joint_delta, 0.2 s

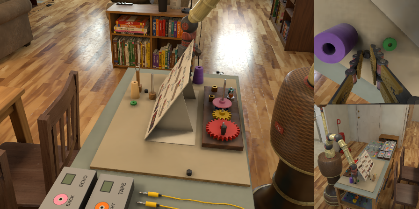R joints 46 34 32 77 0 37 22, 471 -452 36, 0 0 -100, 93 38 0, 16. Torso joints 252. Base. Camera 886 885 751, -16 -83 -53, -98 19 0

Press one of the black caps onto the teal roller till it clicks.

R500494498503500505500492 B500500500
